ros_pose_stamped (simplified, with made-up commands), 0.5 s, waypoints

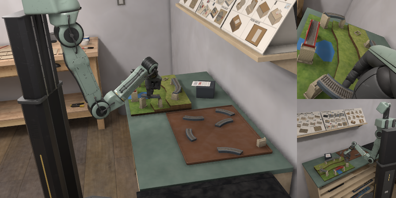R 358 354 107, -13 2 -99, 11 99 1, 13, tips 20 32 148, 21 76 150, 8 54 76, -14 52 67. Base. Camera 744 -1348 876, -21 88 -42, 98 20 -6
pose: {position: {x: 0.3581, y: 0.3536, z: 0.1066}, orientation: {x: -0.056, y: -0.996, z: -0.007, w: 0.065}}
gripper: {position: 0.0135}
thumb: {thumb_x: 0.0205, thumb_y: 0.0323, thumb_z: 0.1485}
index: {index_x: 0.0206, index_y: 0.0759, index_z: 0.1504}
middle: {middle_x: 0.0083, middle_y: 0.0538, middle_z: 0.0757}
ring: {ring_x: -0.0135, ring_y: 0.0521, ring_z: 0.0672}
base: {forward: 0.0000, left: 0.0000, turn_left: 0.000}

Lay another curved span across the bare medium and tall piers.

pose: {position: {x: 0.3579, y: 0.3547, z: 0.0936}, orientation: {x: -0.047, y: -0.996, z: -0.026, w: 0.065}}
gripper: {position: 0.0001}
thumb: {thumb_x: 0.0205, thumb_y: 0.0453, thumb_z: 0.1455}
index: {index_x: 0.0227, index_y: 0.0621, index_z: 0.1465}
middle: {middle_x: 0.0082, middle_y: 0.0530, middle_z: 0.0764}
ring: {ring_x: -0.0135, ring_y: 0.0522, ring_z: 0.0672}
